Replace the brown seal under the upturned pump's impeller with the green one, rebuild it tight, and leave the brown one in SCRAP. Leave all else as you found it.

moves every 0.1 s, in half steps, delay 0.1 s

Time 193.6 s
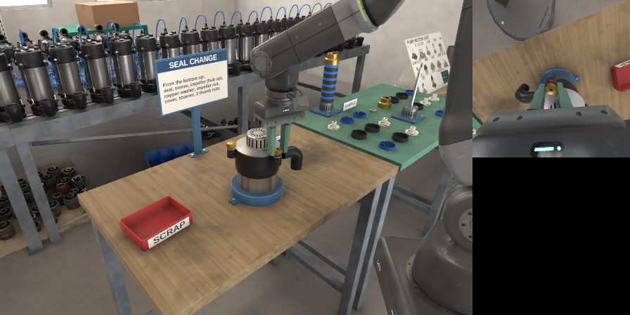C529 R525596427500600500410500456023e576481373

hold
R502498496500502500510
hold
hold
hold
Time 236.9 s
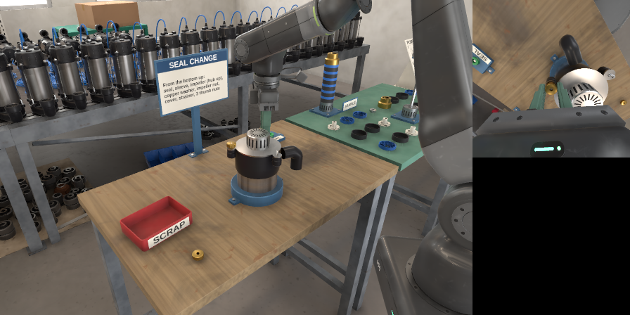C529 R520597456500600500515500401023e565489391

R502496496500380500500
R502496496500380500500
R502496498500380500500
R502496498500382500500
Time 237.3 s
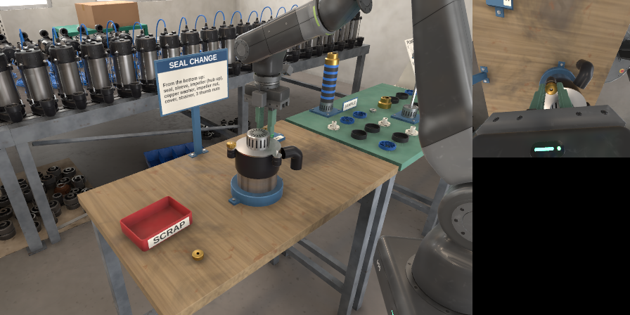C529 R520596456500600500585500448023e565489391

R500496498500382500500
R500496498500382500500
R500494498500382500500
R500494498500382500500
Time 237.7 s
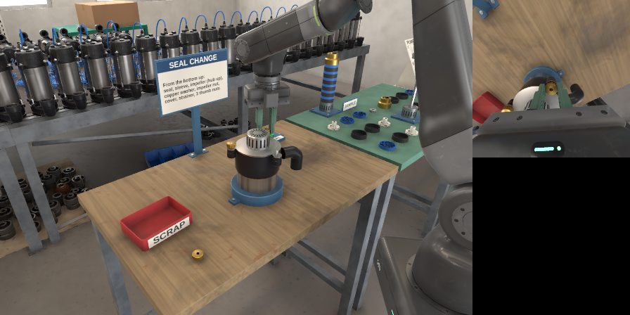C529 R520596456500600500595500532023e565489391

R500494498500382500500
R500494498500382500500
R500494498500382500500
R500494496500382500500
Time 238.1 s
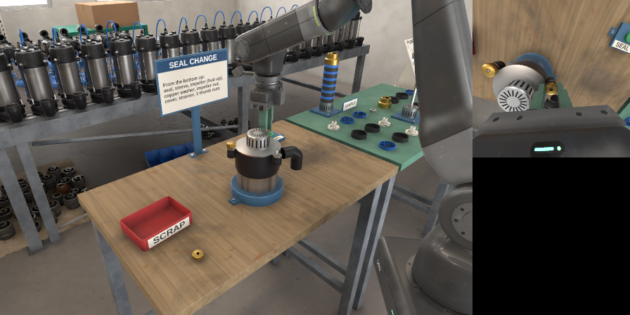C529 R521596456500600500536500593023e565489391

R500494496500382502500
R500494496500382502500
R500494496500382500500
R500494496500382500500
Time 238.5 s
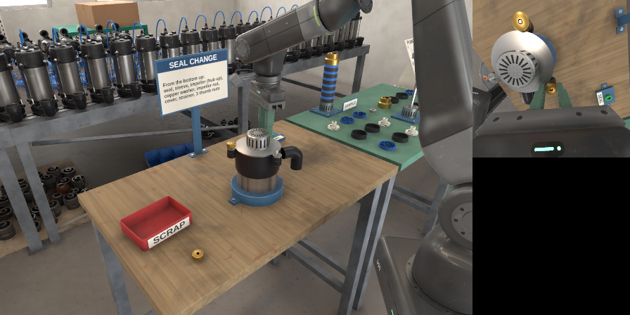C529 R521596456500600500452500588023e565489391

R500492496500382500500
R500492496500382500500
R500496496500382500500
R500498496500382502500
